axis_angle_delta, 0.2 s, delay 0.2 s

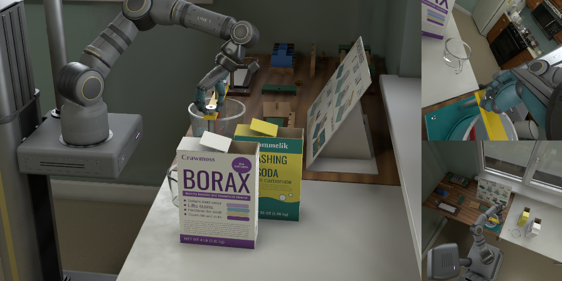R 419 -7 174, 0 0 -100, -86 -52 -1, 20, tips 14 20 104, 17 52 105, 4 54 105. Base. Camera 682 -1574 821, -15 89 -42, 99 16 -1

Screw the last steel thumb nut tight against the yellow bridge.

position: 0.1 0.5 0.1; rotation: -0.01 0.00 1.00 27.5; gripper: 2.2; thumb: 0.0 -0.1 0.0; index: 0.0 0.2 0.0; middle: 0.0 0.1 0.0
base: 0.0 0.0 0.0
